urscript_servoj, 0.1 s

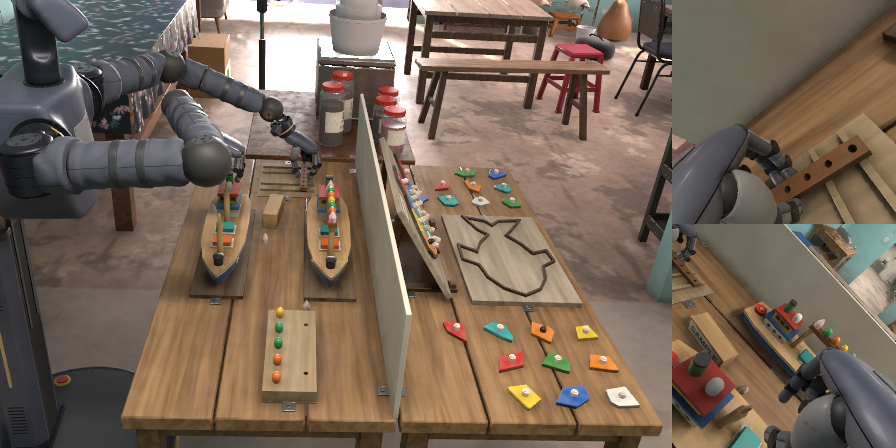R joints 96 13 -89 121 58 -94 96, 424 57 194, 3 1 -100, 98 18 3, 15, tips 15 26 124, 15 68 125, 7 44 67, -10 40 61, -22 40 55. L joints 86 60 -108 71 89 -32 11, 641 447 25, 0 0 -100, -100 8 0, 18, tips 15 -29 125, 24 -62 126, 6 -63 125, -10 -40 66, -21 -39 60. Torso joints 652. Camera 467 -1463 914, 13 87 -48, 99 -11 6
servoj([1.6785, 0.2294, -1.5471, 2.1079, 1.0168, -1.6372, 1.6801]) # right
rq_move(215) # right
set_thumb([0.015, 0.026, 0.124]) # right
set_index([0.015, 0.068, 0.125]) # right
set_middle([0.007, 0.044, 0.067]) # right
set_ring([-0.010, 0.040, 0.061]) # right
set_little([-0.022, 0.040, 0.055]) # right
servoj([1.4962, 1.0466, -1.8889, 1.2388, 1.5455, -0.5599, 0.1834]) # left
rq_move(207) # left
set_thumb([0.015, -0.029, 0.125]) # left
set_index([0.024, -0.062, 0.126]) # left
set_middle([0.006, -0.063, 0.125]) # left
set_ring([-0.010, -0.040, 0.066]) # left
set_little([-0.021, -0.039, 0.060]) # left
set_torso([0.652])

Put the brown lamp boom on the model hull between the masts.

servoj([1.6536, 0.3918, -1.5530, 2.1827, 0.9975, -1.5885, 1.6068]) # right
rq_move(212) # right
set_thumb([0.015, 0.025, 0.124]) # right
set_index([0.015, 0.069, 0.125]) # right
set_middle([0.006, 0.044, 0.073]) # right
set_ring([-0.010, 0.040, 0.063]) # right
set_little([-0.021, 0.040, 0.058]) # right
servoj([1.4970, 1.0470, -1.8882, 1.2387, 1.5470, -0.5613, 0.1818]) # left
rq_move(249) # left
set_thumb([0.015, -0.029, 0.124]) # left
set_index([0.024, -0.062, 0.125]) # left
set_middle([0.006, -0.058, 0.125]) # left
